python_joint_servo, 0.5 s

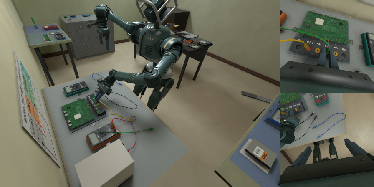R joints 124 37 -96 104 -60 97 -112, 397 -130 324, 0 0 -100, 0 -100 0, 110. L joints 82 28 -105 98 -148 66 -89, 583 95 57, 71 1 -70, 2 -100 0, 10. Torso joints 365. Base. Camera 745 795 709, -46 -59 -66, -82 57 6
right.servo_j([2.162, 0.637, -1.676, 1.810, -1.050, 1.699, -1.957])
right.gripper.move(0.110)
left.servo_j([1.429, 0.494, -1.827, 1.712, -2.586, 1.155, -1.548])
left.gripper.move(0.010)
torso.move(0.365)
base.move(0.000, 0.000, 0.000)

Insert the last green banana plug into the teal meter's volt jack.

right.servo_j([2.162, 0.637, -1.676, 1.811, -1.050, 1.698, -1.956])
left.servo_j([1.428, 0.495, -1.829, 1.715, -2.596, 1.158, -1.544])
left.gripper.move(0.025)
